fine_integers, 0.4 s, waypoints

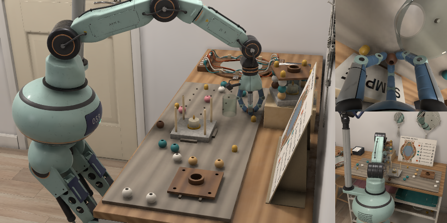R 619 191 811, 4 1 -100, -12 99 0, 22, tips 0 -19 146, 17 10 146, -16 9 145. Base. Camera 832 -1617 1640, -26 87 -42, 96 27 -3
61893,19107,81135,-1890,30929,73,2237,0,-1892,14580,1737,986,14592,-1624,919,14546,0,0,0

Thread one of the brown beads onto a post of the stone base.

61315,18063,85730,-1890,30928,73,742,0,-796,14114,210,80,13802,-205,141,13790,-1,0,0
